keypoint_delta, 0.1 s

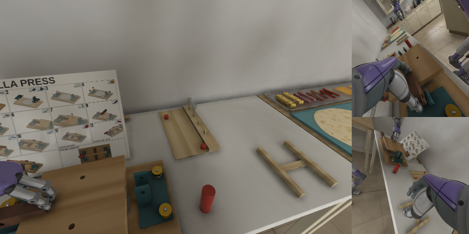R 379 245 175, 0 100 0, -87 0 50, 36, tips 15 21 124, 24 72 126, 6 72 125, -10 40 66. L -312 336 149, 3 100 1, -96 3 -28, 88, tips 14 6 125, 24 -96 125, 7 -97 126, -10 -43 56. Base. Camera 448, 0 59 81, 100 0 0

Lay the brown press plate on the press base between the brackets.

R500500500496500502504500497t500500500i500500500m500500500r500500500 L500503499517500506488500498t502448497i498528500m498526497r500500500 B500500500
